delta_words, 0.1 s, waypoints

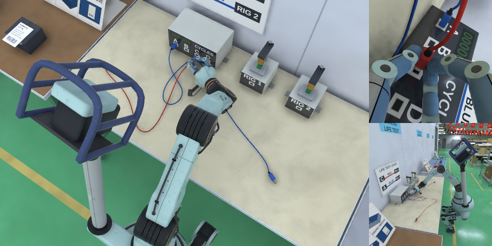R 17 1304 948, -45 22 86, -6 -97 22, 7, tips 0 -20 154, 3 4 141, -8 5 146. Base. Camera 1355, -1 89 45, 100 2 0

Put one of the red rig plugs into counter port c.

R right 2 away 2 tipaway 0 close 7t500510497i494495495m507495496 B500500500
